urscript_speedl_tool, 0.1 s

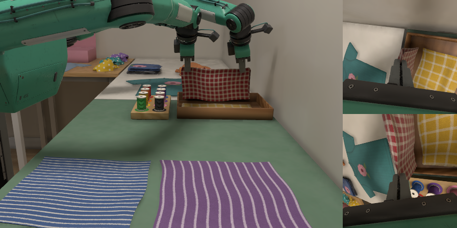R 60 179 1157, 6 85 52, -3 52 -85, 3. L 257 180 1152, 21 83 51, -2 53 -85, 3. Base. Camera 321, 0 29 96, 100 -1 0

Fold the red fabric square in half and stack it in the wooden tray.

speedl(in_tool([0.000, 0.000, 0.000, 0.00, 0.00, 0.00]), a=5) # right
rq_move(245) # right
speedl(in_tool([0.000, 0.000, 0.000, 0.00, 0.00, 0.00]), a=5) # left
rq_move(244) # left
set_base([0.000, 0.000, 0.00])
